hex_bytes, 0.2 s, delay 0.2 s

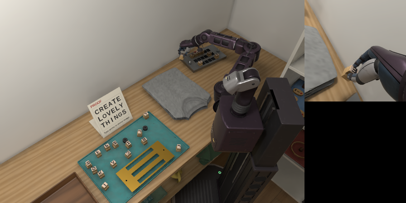R 189 1093 1303, -15 99 5, -93 -16 34, 6, tips 13 26 105, 13 52 106, 5 37 54, -8 35 48, -18 34 44. Base. Camera 1246, 0 76 65, 100 -1 0

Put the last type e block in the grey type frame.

57C7208C27FF7A7A2EFFF800800800800800800800800800800800800800800800800800800
